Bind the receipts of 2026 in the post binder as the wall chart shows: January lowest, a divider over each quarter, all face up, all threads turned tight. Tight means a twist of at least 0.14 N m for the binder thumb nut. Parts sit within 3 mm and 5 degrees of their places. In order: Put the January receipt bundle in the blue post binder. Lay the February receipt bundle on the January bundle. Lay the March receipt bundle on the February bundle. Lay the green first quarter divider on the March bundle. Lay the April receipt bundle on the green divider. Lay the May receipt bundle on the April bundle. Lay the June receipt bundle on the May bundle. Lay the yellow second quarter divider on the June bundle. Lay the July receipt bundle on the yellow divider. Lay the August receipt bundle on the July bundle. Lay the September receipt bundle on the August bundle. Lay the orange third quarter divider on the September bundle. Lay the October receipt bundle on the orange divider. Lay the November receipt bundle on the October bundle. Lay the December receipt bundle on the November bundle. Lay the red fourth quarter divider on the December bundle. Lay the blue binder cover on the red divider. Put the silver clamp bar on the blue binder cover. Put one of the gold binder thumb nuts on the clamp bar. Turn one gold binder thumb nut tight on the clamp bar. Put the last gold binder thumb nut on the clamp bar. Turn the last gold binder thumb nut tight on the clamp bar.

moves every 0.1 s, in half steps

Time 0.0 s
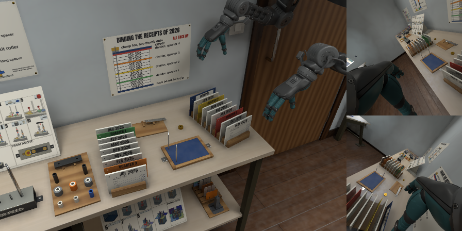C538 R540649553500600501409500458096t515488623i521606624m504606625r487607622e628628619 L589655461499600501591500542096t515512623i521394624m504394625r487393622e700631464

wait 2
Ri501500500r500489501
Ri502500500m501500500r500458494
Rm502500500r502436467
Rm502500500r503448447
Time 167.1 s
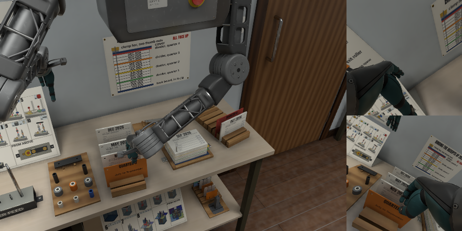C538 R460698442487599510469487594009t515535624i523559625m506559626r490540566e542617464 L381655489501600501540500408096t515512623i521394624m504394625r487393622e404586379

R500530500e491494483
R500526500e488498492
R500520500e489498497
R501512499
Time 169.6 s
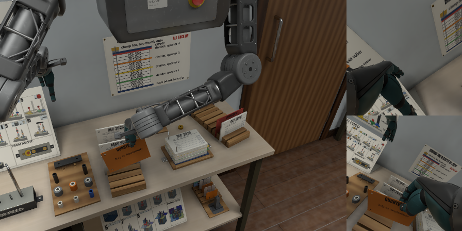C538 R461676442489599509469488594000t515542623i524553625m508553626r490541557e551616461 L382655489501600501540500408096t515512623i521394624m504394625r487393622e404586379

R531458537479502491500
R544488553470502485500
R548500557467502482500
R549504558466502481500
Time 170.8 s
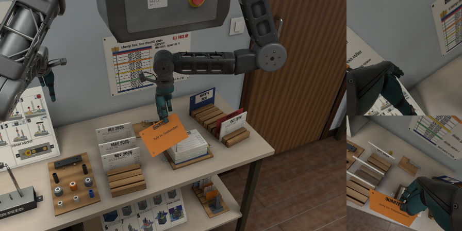C538 R491676472520578441483562577000t515542624i524553625m504553625r490543556e577613481 L382655489501600501540500408096t515512623i521394624m504394625r487393622e404585379

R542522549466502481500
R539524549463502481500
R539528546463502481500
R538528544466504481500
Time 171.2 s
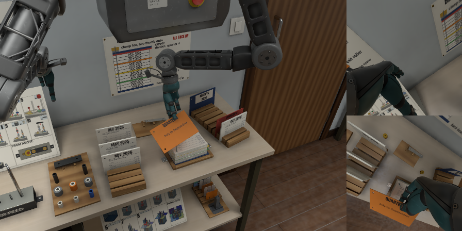C538 R499680481528558423494581558000t515542624i524553625m504553625r490543556e577614487 L381655489501600501540500408096t515512623i521394624m504394625r487393622e404586379

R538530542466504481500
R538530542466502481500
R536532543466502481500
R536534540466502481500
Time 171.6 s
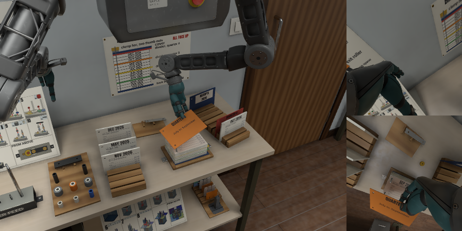C538 R507685488532533411506593537000t515542624i524553625m504553625r490543556e573616493 L382655489501600501540500408096t515512623i521394624m504394625r487393622e404586379

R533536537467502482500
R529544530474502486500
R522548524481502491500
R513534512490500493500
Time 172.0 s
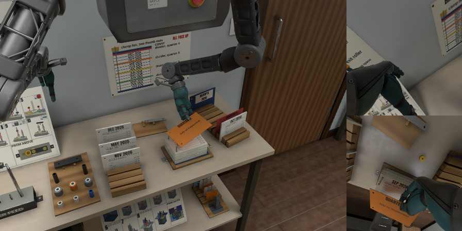C538 R512693494533514406515597520000t515542624i524553625m504553625r490543556e566618499 L382655489501600501540500408096t515512623i521394624m504394625r487393622e404586379

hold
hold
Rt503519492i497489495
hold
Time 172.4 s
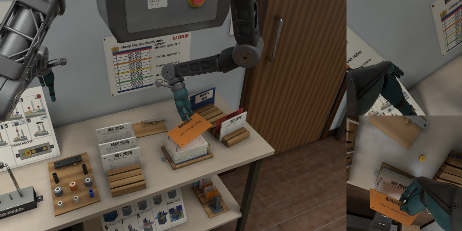C538 R512694494533513407516597519000t515542624i524553625m504553625r490543556e564619500 L382655489501600501540500408096t515512623i521394624m504394625r487393622e404586379

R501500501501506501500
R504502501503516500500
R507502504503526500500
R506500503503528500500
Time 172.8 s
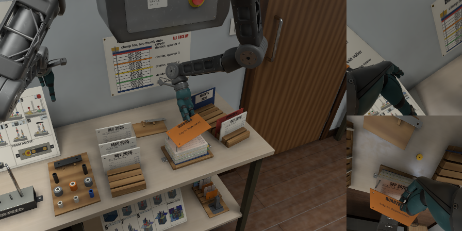C538 R513694495521515403518596519000t515542624i524553625m504553625r490543556e567618498 L382655489501600501540500408096t515512623i521394624m504394625r487393622e404586379

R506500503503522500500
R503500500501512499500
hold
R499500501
